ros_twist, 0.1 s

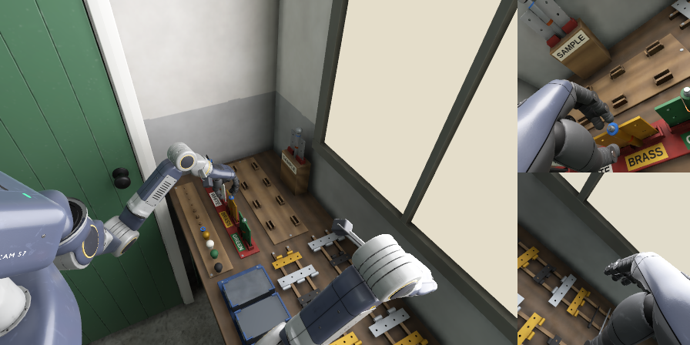R 582 -198 1170, 0 0 -100, 100 0 0, 96, tips 15 -12 123, 21 106 124, 4 106 125, -13 107 122, -28 104 102. L 526 379 990, 4 0 -100, -100 3 -4, 26, tips 15 -26 125, 24 -68 126, 6 -67 126, -10 -40 66, -21 -39 60. Base. Camera 199 -311 1749, 42 63 -66, 83 -55 0

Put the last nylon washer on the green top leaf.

right_twist: {linear: {x: 0.000, y: 0.000, z: 0.000}, angular: {x: 0.00, y: 0.00, z: 0.00}}
right_gripper: {position: 0.096}
right_thumb: {thumb_x: 0.000, thumb_y: 0.000, thumb_z: 0.000}
right_index: {index_x: 0.000, index_y: 0.000, index_z: 0.000}
right_middle: {middle_x: 0.000, middle_y: 0.000, middle_z: 0.000}
right_ring: {ring_x: 0.000, ring_y: 0.000, ring_z: 0.000}
right_little: {little_x: 0.000, little_y: 0.000, little_z: 0.000}
left_twist: {linear: {x: -0.193, y: -0.004, z: -0.048}, angular: {x: 0.00, y: -0.02, z: -0.19}}
left_gripper: {position: 0.026}
left_thumb: {thumb_x: 0.000, thumb_y: 0.000, thumb_z: 0.000}
left_index: {index_x: 0.000, index_y: 0.000, index_z: 0.000}
left_middle: {middle_x: 0.000, middle_y: 0.000, middle_z: 0.000}
left_ring: {ring_x: 0.000, ring_y: 0.000, ring_z: 0.000}
left_little: {little_x: 0.000, little_y: 0.000, little_z: 0.000}
cmd_vel: {linear: {x: 0.000, y: 0.000}, angular: {z: 0.00}}
